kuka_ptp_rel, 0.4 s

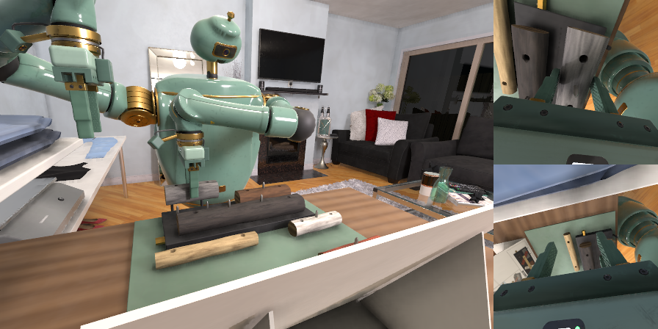R joints 139 63 -101 111 -114 132 -88, 428 -312 281, 0 0 -100, -100 0 0, 66. L joints 95 -10 -84 98 -137 121 -24, 333 -124 105, 0 0 -100, -100 0 0, 51. Torso joints 250. Base. Camera 905 -223 332, -88 39 -27, 40 91 2

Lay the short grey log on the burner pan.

L: PTP_REL {A1 -1.60, A2 0.45, A3 -1.43, A4 0.52, A5 -0.74, A6 -1.49, A7 0.41}
L: GRIP(43.2)
